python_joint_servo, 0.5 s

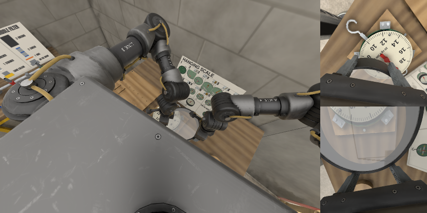R joints 85 3 -117 119 -69 -17 112, 343 -65 112, 0 -1 -100, 100 3 0, 80. L joints 85 10 -123 133 -67 -26 141, 301 137 111, 0 1 -100, 93 37 0, 81. Torso joints 898. Base. Head 34 63. Camera 103 35 725, 37 26 -89, 56 -83 0
right.servo_j([1.478, 0.051, -2.039, 2.075, -1.200, -0.304, 1.963])
right.gripper.move(0.080)
left.servo_j([1.481, 0.174, -2.150, 2.316, -1.174, -0.455, 2.456])
left.gripper.move(0.081)
torso.move(0.898)
base.move(0.000, 0.000, 0.000)
head.move(0.599, 1.101)

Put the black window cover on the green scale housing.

right.servo_j([1.468, -0.045, -2.004, 1.992, -1.214, -0.269, 2.019])
left.servo_j([1.485, 0.306, -2.167, 2.352, -1.158, -0.490, 2.312])
left.gripper.move(0.080)
head.move(0.598, 1.100)
